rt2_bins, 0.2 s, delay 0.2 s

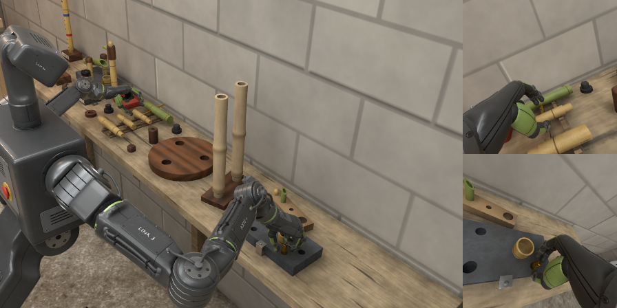R 484 -434 59, 3 -1 -100, 87 -49 2, 25, tips 14 27 124, 24 68 125, 6 66 125, -10 43 57, -22 41 51. L 587 492 67, 46 -30 -84, -88 -2 -47, 42, tips 16 -18 124, 23 -75 126, 6 -75 125, -10 -40 66, -21 -39 59. Base. Camera -299 -1071 971, 57 63 -53, 76 -65 4

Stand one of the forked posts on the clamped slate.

0 122 137 152 135 127 136 142 128 128 128 128 128 128 128 128 128 128 128 131 128 127 131 128 128 128 128 128 128 142 128 128 128 128 128 128 128 128 128 128 128 128 128 128 128 128 128 128
